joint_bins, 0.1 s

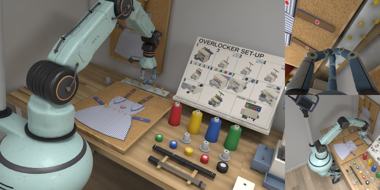R joints 2 42 77 0 52 -1, 579 -18 58, 0 0 -100, 100 -2 0, 5, tips 0 -9 146, 10 6 146, -9 5 146. Torso joints 262. Base. Camera -525 -574 668, 78 40 -49, 50 -86 9

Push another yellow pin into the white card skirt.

128 118 150 127 114 128 0 128 128 128 128 128 128 128 128 128 128 128 128 128
